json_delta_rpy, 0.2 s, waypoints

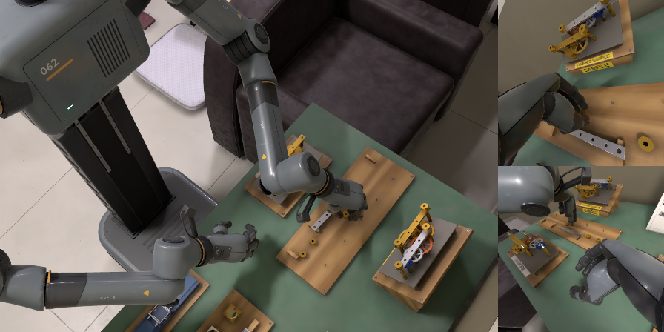R 440 20 63, -39 55 -74, 90 41 -16, 30, tips 17 23 123, 26 70 125, 6 70 125, -15 71 121. L 609 217 41, 3 3 -100, -78 -62 -4, 8, tips 17 -35 123, 25 -59 124, 6 -59 124, -13 -41 58. Base. Camera 793 -230 1158, -35 32 -88, 75 66 -7

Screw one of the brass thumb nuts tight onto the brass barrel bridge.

{"right": {"position": {"x": 0.3, "y": 0.1, "z": 0.0}, "rotation": {"roll": 0.1, "pitch": 0.0, "yaw": 0.1}, "thumb": {"thumb_x": 0.1, "thumb_y": -0.3, "thumb_z": 0.0}, "index": {"index_x": -0.1, "index_y": -0.5, "index_z": 0.3}, "middle": {"middle_x": 0.0, "middle_y": -0.6, "middle_z": 0.0}, "ring": {"ring_x": -0.3, "ring_y": -0.4, "ring_z": 0.0}}, "left": {"position": {"x": 0.0, "y": 0.3, "z": 12.3}, "rotation": {"roll": 0.1, "pitch": 0.1, "yaw": 0.0}, "grip": 0.00, "thumb": {"thumb_x": 1.0, "thumb_y": -12.5, "thumb_z": -4.1}, "index": {"index_x": 0.0, "index_y": 5.5, "index_z": -1.7}, "middle": {"middle_x": 0.0, "middle_y": 7.0, "middle_z": -3.2}, "ring": {"ring_x": 0.1, "ring_y": -0.4, "ring_z": -0.4}}}
